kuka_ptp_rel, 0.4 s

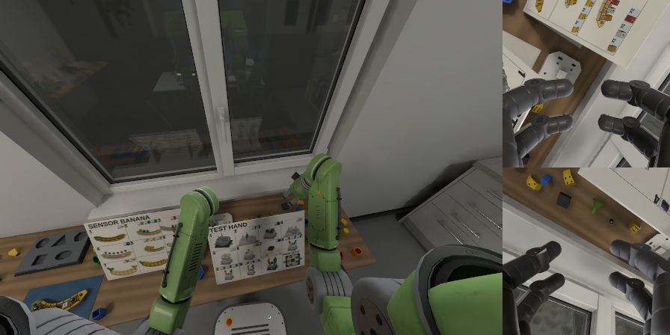R joints 8 -20 61 90 130 147 -12, 488 -214 337, 34 9 -94, -61 78 -15, 46, tips 18 -31 147, 18 31 147, -18 31 147, -18 -31 147. L joints -20 -42 74 92 108 135 -1, 432 166 320, 37 24 -90, 70 56 44, 23, tips 19 20 131, 18 -19 131, -18 -20 131, -18 20 131. Torso joints 829. Base. Camera 102 0 917, 69 -7 -72, -10 -100 0

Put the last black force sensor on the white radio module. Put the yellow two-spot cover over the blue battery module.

R: PTP_REL {A1 -0.47, A2 -0.95, A3 0.61, A4 0.77, A5 -0.59, A6 0.39, A7 0.01}
R: GRIP(46.3)
L: PTP_REL {A1 0.33, A2 -0.98, A3 -0.03, A4 1.24, A5 0.30, A6 -0.15, A7 -0.12}
SET_base({forward 72.4, left -52.9, turn_left -0.51})
